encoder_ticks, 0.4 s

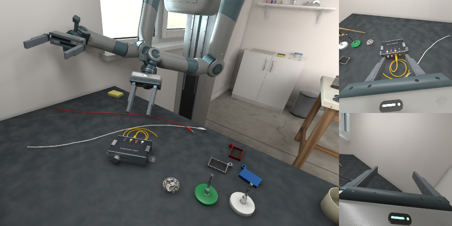R joints 9 -3 12 101 66 -56 107, 692 -135 314, 78 63 -7, 63 -76 17, 128. L joints -9 -5 -26 108 131 75 57, 507 154 118, 63 41 -66, 55 -84 0, 70. Torso joints 916. Camera 901 637 482, -67 -55 -50, -67 74 9
2152,2014,2186,3198,2800,1407,3263,128,1951,1988,1751,3280,3534,2899,2702,70,916

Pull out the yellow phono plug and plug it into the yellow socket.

2152,2014,2186,3199,2799,1407,3264,128,1944,1982,1745,3300,3524,2913,2691,70,915
